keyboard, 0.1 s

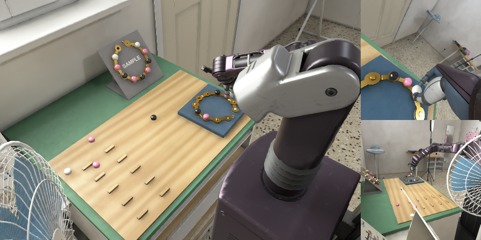R 191 723 856, -1 100 1, 69 0 72, 8, tips 12 26 104, 13 55 105, 6 38 53, -8 36 47, -18 35 43. Base. Camera 793, 0 71 70, 100 0 0

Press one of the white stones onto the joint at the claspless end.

> d5 f3 s2 e1 x8
